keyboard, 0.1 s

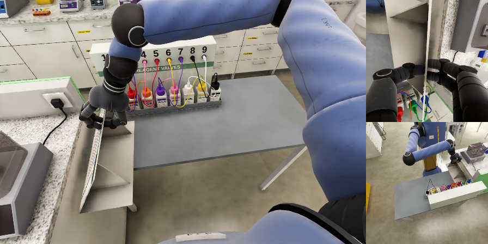R -286 474 381, -50 87 -7, -86 -50 -14, 0, tips 0 -13 158, 15 7 160, -15 7 160. Base. Camera 1507, 0 77 64, 100 0 0

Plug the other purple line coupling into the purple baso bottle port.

> r1
